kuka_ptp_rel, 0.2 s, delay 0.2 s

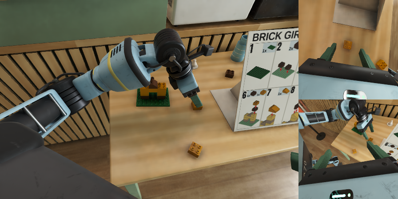R joints 87 38 -14 137 -82 90 8, 382 -114 275, 20 79 -57, 97 -25 -1, 110. L joints 93 22 -53 98 -117 84 -1, 579 30 71, 25 -45 -85, -87 -49 0, 72. Torso joints 320. Base. Camera 212 32 436, 59 27 -76, 42 -91 0

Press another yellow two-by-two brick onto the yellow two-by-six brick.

R: PTP_REL {A1 -0.05, A2 0.02, A3 0.03, A4 -0.04, A5 0.01, A6 0.00, A7 -0.07}
L: PTP_REL {A1 -1.22, A2 -0.99, A3 -1.28, A4 -1.60, A5 -2.26, A6 -2.01, A7 -0.02}
L: GRIP(47.7)
